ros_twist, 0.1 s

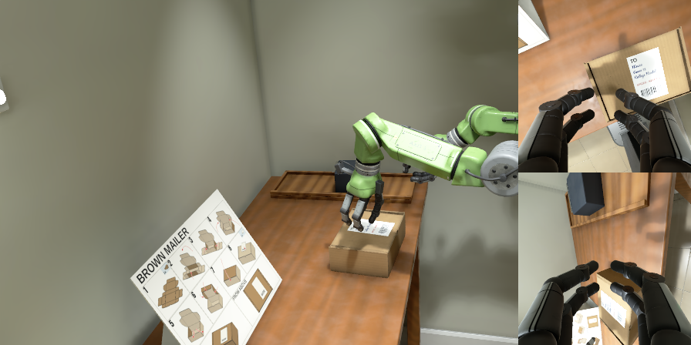R 399 -219 941, 77 -5 -64, -64 4 -77, 16, tips 19 -16 146, 18 17 147, -18 16 146, -18 -16 146. L 495 79 932, 18 -11 -98, -43 -90 2, 30, tips 19 23 147, 18 -23 147, -18 -23 147, -18 23 146. Base. Camera 210 1389 1638, 36 -85 -38, -93 -34 -12

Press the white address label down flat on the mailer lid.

right_twist: {linear: {x: 0.000, y: 0.000, z: 0.000}, angular: {x: 0.00, y: 0.00, z: 0.00}}
right_gripper: {position: 0.016}
right_thumb: {thumb_x: 0.000, thumb_y: 0.000, thumb_z: 0.000}
right_index: {index_x: 0.000, index_y: 0.000, index_z: 0.000}
right_middle: {middle_x: 0.000, middle_y: 0.000, middle_z: 0.000}
right_ring: {ring_x: 0.000, ring_y: 0.000, ring_z: 0.000}
left_twist: {linear: {x: 0.078, y: 0.134, z: 0.045}, angular: {x: -0.17, y: -0.41, z: -0.39}}
left_gripper: {position: 0.030}
left_thumb: {thumb_x: 0.000, thumb_y: 0.000, thumb_z: 0.000}
left_index: {index_x: 0.000, index_y: 0.000, index_z: 0.000}
left_middle: {middle_x: 0.000, middle_y: 0.000, middle_z: 0.000}
left_ring: {ring_x: 0.000, ring_y: 0.000, ring_z: 0.000}
cmd_vel: {linear: {x: 0.000, y: 0.000}, angular: {z: 0.00}}
